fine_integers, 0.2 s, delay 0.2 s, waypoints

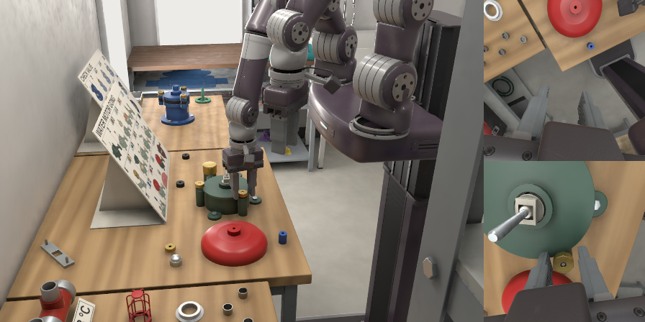R 350 53 928, -1 0 -100, -97 -25 1, 35. L 291 279 1160, 0 -1 -100, -62 -79 1, 40. Base. Camera 472 1158 1545, -10 -90 -43, -99 11 -1
34959,5319,92754,24809,-19172,-39,3531,29129,27925,115981,29594,-10269,126,4008,0,0,0

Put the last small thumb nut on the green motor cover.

33461,3210,96870,24805,-19139,-43,3531,32800,26718,113100,30167,-8413,125,4008,35,-4,1
